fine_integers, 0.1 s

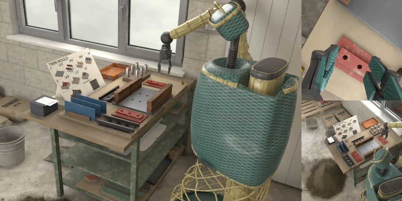R 682 -376 904, 0 1 -100, 87 50 1, 56. Base. Camera -481 1338 1654, 54 -72 -43, -79 -61 5
68178,-37639,90382,-15699,-27150,-202,5580,0,0,0

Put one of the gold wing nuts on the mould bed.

66488,-42875,90437,-14857,-27607,-70,5582,7,0,-4
